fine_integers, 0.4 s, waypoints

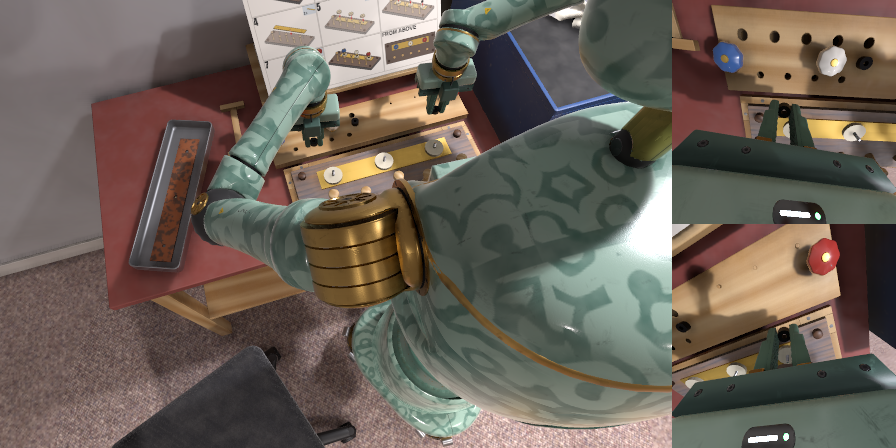R 466 -48 80, 1 0 -100, -10 -100 -1, 17. L 444 237 81, 1 1 -100, -10 -99 -1, 16. Base. Camera -84 284 865, 38 -6 -92, -22 -98 -3
46566,-4844,8042,-31328,1557,-167,1652,44437,23670,8052,-31265,1623,-116,1619,0,0,0

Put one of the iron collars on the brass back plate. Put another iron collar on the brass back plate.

39892,-3251,7786,-31329,1542,-75,8,38048,21095,7676,-31301,1621,1,23,-7,3,-1
